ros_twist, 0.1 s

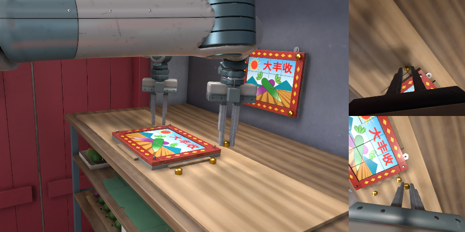R 709 -126 78, -1 0 -100, 89 -45 -1, 19. L 669 250 43, 0 0 -100, 89 -45 0, 28. Base. Camera 190 -777 350, 46 86 -24, 89 -46 4

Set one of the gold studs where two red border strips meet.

right_twist: {linear: {x: 0.019, y: 0.148, z: -0.035}, angular: {x: 0.00, y: 0.00, z: 0.00}}
right_gripper: {position: 0.000}
left_twist: {linear: {x: 0.000, y: 0.000, z: 0.000}, angular: {x: 0.00, y: 0.00, z: 0.00}}
left_gripper: {position: 0.028}
cmd_vel: {linear: {x: 0.000, y: 0.000}, angular: {z: 0.00}}
